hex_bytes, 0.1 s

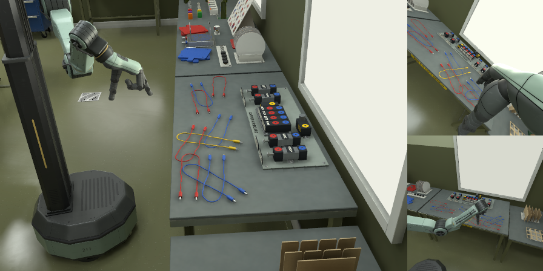R -276 600 1320, 0 100 0, 97 0 23, 80, tips 20 -13 147, 20 121 150, 8 52 92, -14 49 80. Base. Camera 906, -2 51 86, 100 4 0

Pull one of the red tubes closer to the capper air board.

85C86182D7F47E380058D80182B8068007CD800800800800800800800800800800
